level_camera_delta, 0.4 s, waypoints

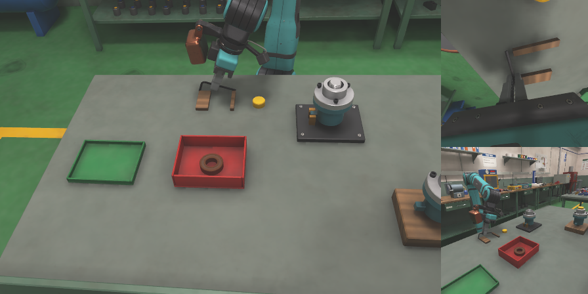R -60 639 830, -38 93 3, -9 0 -100, 4. Camera 662, -5 73 68, 100 7 0

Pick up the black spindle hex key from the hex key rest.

R500501499500500500508
